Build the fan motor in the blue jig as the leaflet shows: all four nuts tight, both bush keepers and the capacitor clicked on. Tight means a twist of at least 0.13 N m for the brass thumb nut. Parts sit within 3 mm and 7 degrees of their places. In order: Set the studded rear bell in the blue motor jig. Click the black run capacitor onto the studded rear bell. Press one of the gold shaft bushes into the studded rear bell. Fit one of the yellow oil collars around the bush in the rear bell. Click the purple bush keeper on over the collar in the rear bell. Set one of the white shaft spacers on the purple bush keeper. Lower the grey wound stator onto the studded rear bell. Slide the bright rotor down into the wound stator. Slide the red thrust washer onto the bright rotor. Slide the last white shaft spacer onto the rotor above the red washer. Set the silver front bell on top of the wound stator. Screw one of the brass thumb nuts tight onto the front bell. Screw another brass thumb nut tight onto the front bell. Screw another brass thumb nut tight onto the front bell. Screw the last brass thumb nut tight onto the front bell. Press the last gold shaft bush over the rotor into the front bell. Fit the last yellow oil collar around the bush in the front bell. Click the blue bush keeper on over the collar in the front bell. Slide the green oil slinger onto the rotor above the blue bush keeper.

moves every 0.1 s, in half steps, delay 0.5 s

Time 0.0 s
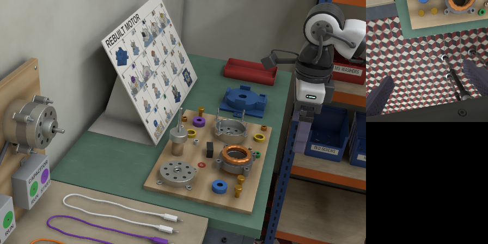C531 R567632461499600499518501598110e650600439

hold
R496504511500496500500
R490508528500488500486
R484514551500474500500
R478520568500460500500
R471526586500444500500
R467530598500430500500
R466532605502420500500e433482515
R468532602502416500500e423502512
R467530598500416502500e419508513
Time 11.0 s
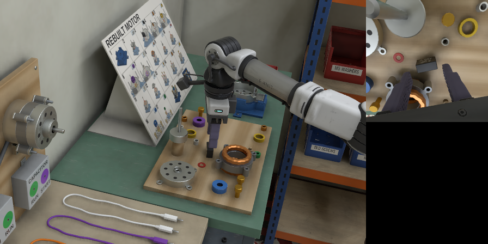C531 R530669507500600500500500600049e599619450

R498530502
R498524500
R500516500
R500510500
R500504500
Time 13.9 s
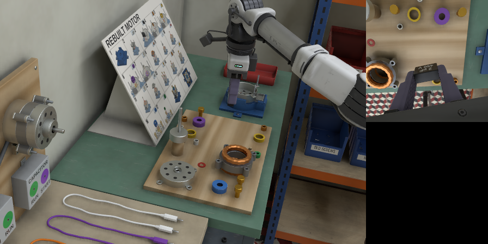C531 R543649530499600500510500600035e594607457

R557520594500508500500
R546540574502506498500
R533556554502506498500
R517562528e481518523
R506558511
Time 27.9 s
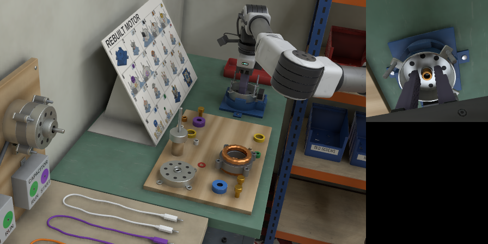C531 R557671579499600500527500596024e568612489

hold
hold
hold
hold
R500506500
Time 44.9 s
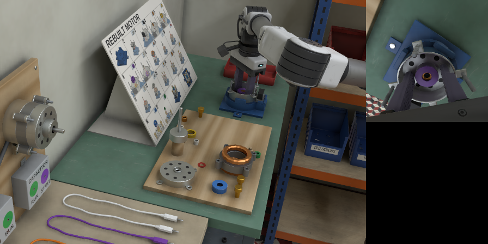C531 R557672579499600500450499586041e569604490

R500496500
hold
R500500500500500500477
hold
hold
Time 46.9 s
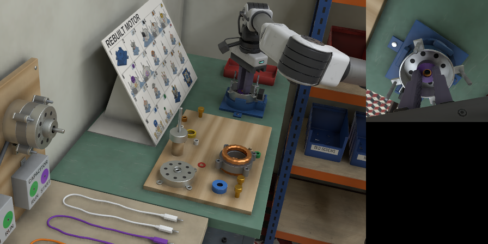C531 R557670579499600500450499586018e570603490

hold
R500518500
R500498500500500500500
R500480500500502500500
R497462496500506502507
R485444484500514500500
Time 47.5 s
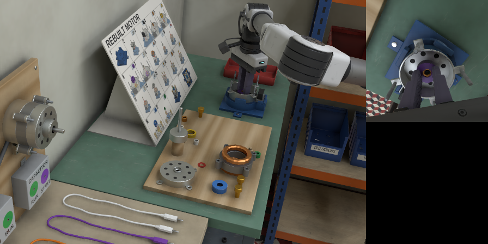C531 R557670579499600500450499586018e569604490

R467436469500520500500
R445442446500530500500
R426458429500538500500
R414476416500542498500
R409490413500546500500
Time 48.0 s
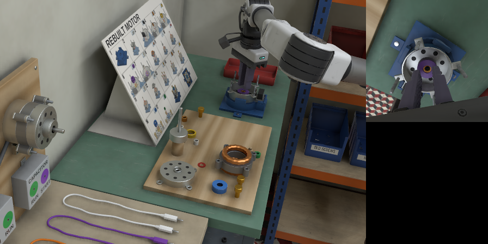C531 R557665578498600500452499588019e570602489

R409500411500548500500
R411506411500548500500
R413516413498546500500
R418526420498542500500
R431542434498536500500
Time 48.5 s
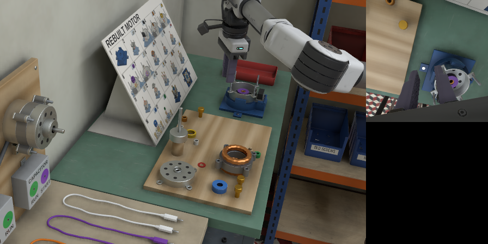C531 R540654561499600500481499598025e575602480

R445554448498530502500
R466560467500522502500
R481556483500516502500
R493546493498510500500
R498534498498506500500
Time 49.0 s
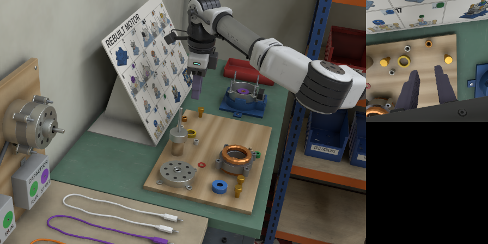C531 R518657539500600500520500598025e577610473

R500520500
hold
hold
hold
R500510502
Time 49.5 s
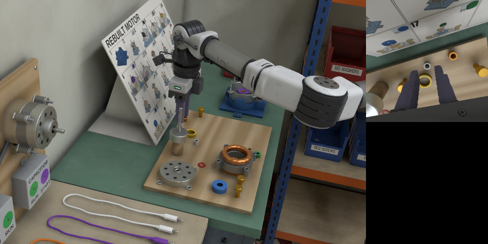C531 R511671533500600500536500593025e577618472

R500522502
R498526502
R498522500
R500514500
R502508500
hold
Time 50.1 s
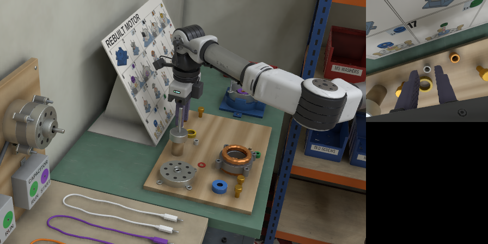C531 R512674533500600500536500593025e577619471

hold
R500500500502500502484
hold
R500500500500500500500
hold
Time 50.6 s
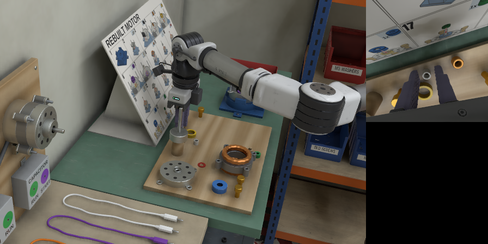C531 R511678533500600500536500593025e577621471

hold
hold
hold
hold
R500482500500500500497
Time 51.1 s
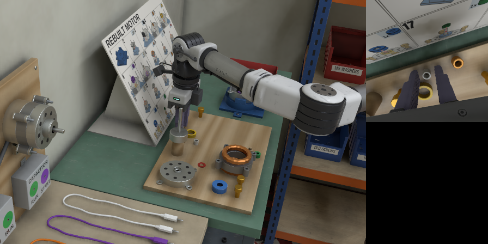C531 R511678533499600500536500593021e577622471

R502462502
R515442506
R534436513
R566444522
R594460532
R612478539
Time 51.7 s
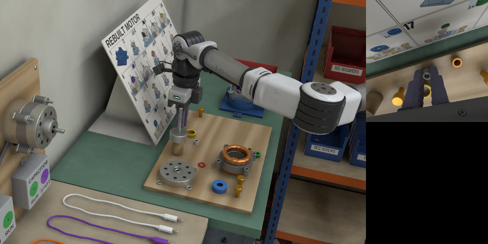C531 R511676533499600500536500593012e577621471

R615490547
R605498562
R590500581
R570502598
R553502603
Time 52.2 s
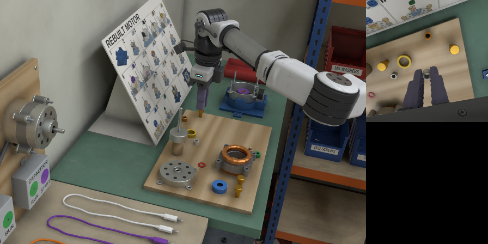C531 R527662539499600500536501593012e581614468

R538502599
R530502586
R525506571
R521510555
R514516536
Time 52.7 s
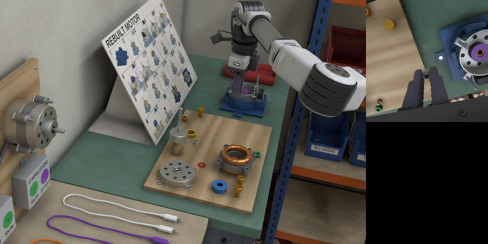C531 R550662558499600500536501593012e579610471

R507520517
R503516506
hold
hold
hold
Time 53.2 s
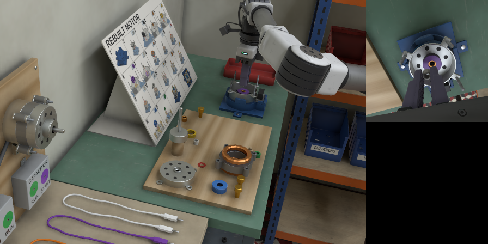C531 R557663577499600500536500593012e569608487

R498506498
R498512498
R498516498
R500516500
R500514500
hold
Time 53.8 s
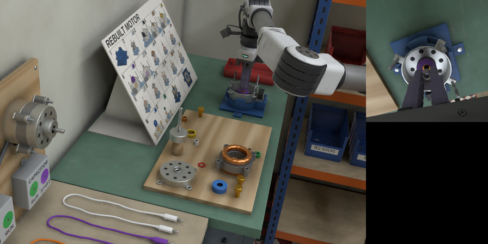C531 R557666579499600500536500593012e568609489

hold
R500498500
hold
hold
hold
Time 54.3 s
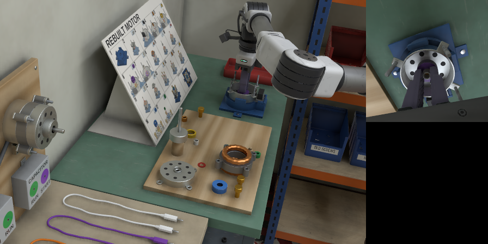C531 R557670578499600500536500593012e568611489

R500500500500500500508
hold
hold
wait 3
R500484498500498500500
R499468492500494500540
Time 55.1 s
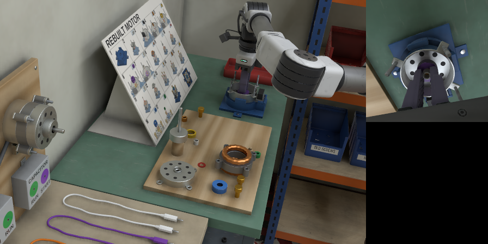C531 R557669578499600500536500593017e568611489

R495462468500484500540
R490470439500472500540
R486482409500458500540
R483494393500448500540
R481500383500438498540
R481502381500432498540
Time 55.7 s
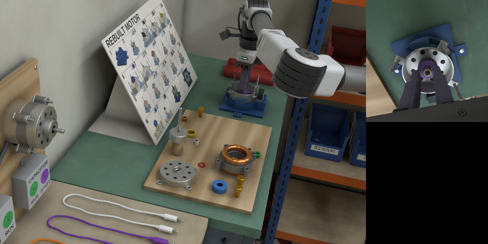C531 R557666578499600500535500594020e569610488

R481500380500426500527
R481500380500424500500
R483500379500426500500
R481500380498428498500
R481500383498432498500
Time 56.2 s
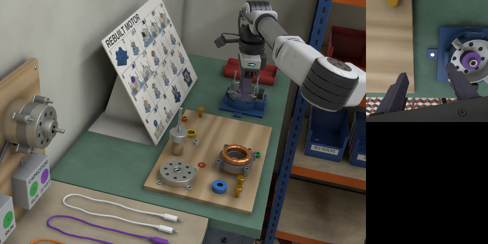C531 R553662555499600500496500600069e581607469

R482502389498438500500
R485502403500450500500e558492472
R486500415500460500500
R489502429500468500500
R491504443498476500500
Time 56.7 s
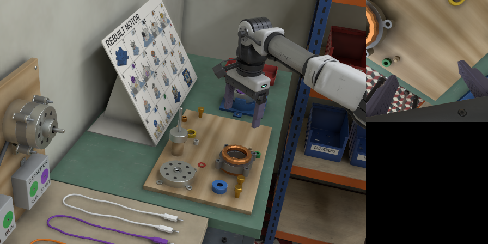C531 R549662524500600501436499576096e602606451

R492510463498486500500
R497516480500494500500
R499512494500498500500
R500504498
R500500500
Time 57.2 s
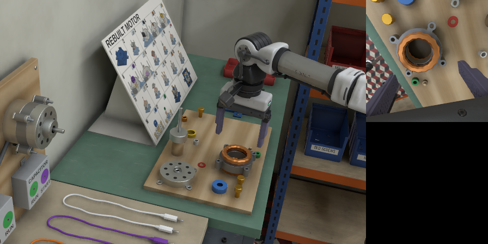C531 R545663500500600501409499542096e616605444

hold
R500504500
R500520500
R500538500
R500544500
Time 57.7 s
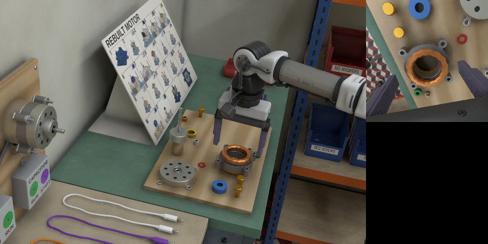C531 R544665494500600500407500536096e618606443

R500538502
R500524502
R500512500
hold
R500502500
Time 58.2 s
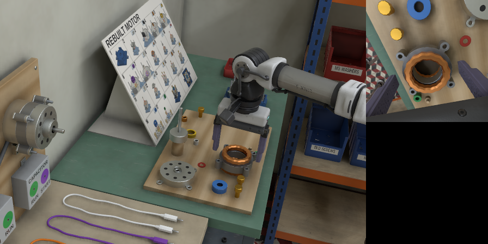C531 R544670494500600500407500536096e618608443

R500500500500500500477
hold
R500500500
hold
hold
hold
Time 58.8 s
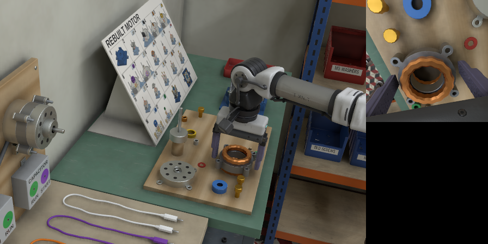C531 R544675494500600500407500536096e618611442

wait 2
R500482500
R500460502
R502432510
R504414526500498500500
R509412557
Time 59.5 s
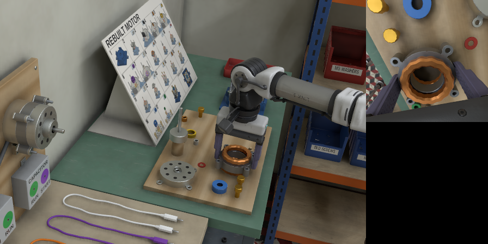C531 R544675494500600500407500536082e618611442

R514422589500496500500
R518444613500496500500
R519464622500496500500
R520484628500496500500e422502543
R520492628500496500500e417508550
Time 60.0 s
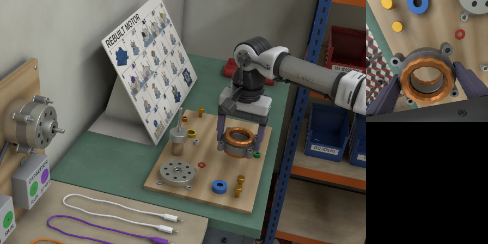C531 R545661498500600500406500535082e618605444

R521498630500496500500e417498562
R520496628500496500500e414506570
R520496626500496500500e415510576
R519496620502496500500
R518496611500496502500
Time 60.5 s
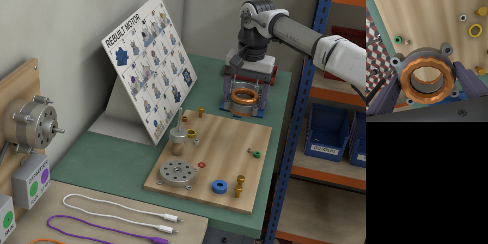C531 R549651528500600500405500531082e604597453

R517496596
R513496581e454512566
R510498565502498500500e458530553
R507504545e471522537
R504508528e486506525
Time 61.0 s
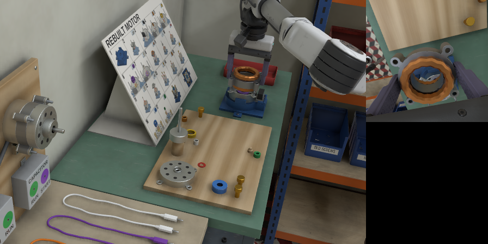C531 R554651560500600500404500528082e582598472

R502504514e496498511
R501500504
hold
hold
R502506498
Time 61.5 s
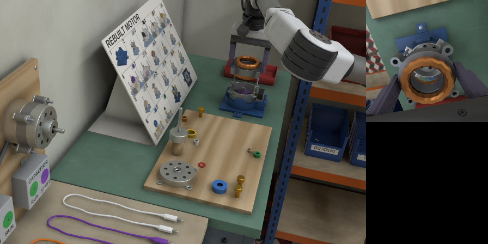C531 R557652578499600500403499526082e572600488

R501518496
R500524498
R500524500
R500526500
R500528498
R500528500
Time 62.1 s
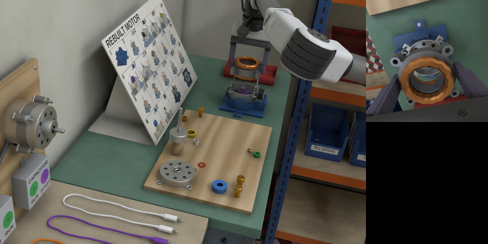C531 R557653579499600500404499526082e571600489

R502528500
R502522500
R500512500
R500504500
R500502500
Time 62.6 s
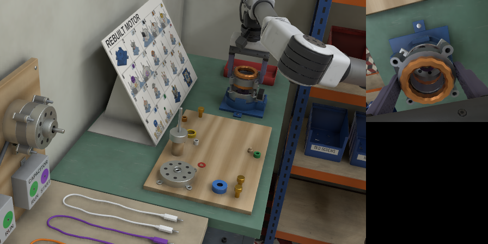C531 R557661578499600500403499526082e570603489

hold
hold
R500496500500500500500
hold
hold
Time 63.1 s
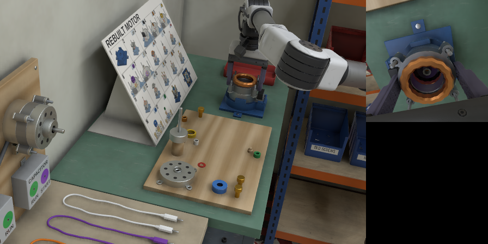C531 R557667578500600501404499526082e569606489

hold
R500500500500500500510
R500502500
R500504500
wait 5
R500482500
R500462500
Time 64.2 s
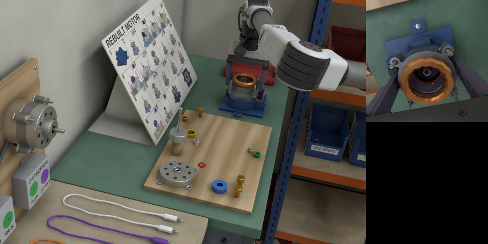C531 R557667578500600500403500526092e569606489

R498438498
R494424491500500500460
R481416471500500500460
R465416447500500500460
R450434425
R439456410500500500460
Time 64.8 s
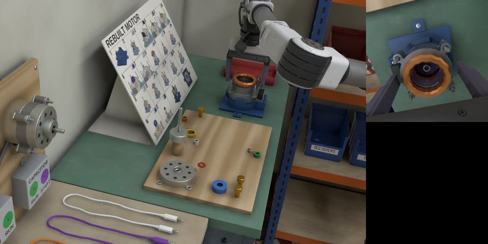C531 R557662578500600501404500526092e570604489

R434478401498500500460
R431488398498500500471
R431496398
R431500396
R431502398
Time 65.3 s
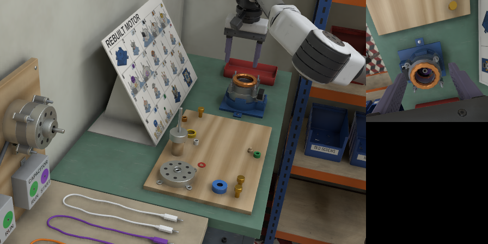C531 R549643566499600501404499526060e576598482

R431502398
R434500401
R436500405
R444500414
R450500425
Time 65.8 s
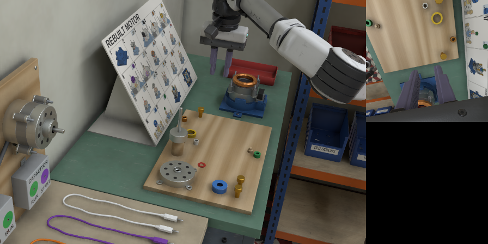C531 R532641539500600500404500526024e583601469

R458502440
R466504451
R479510469
R489514483
R495512495
